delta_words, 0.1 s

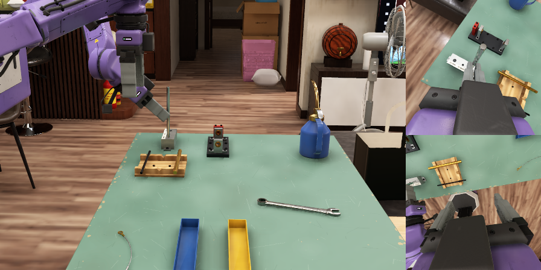R -149 239 1061, 0 100 0, -4 0 -100, 94. L -108 378 1323, 67 71 23, 31 2 -95, 7. Camera 475, 0 31 95, 100 0 0

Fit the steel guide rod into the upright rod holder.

R right 0 L left 1 down 7 away 2 tipnear 1 close 7
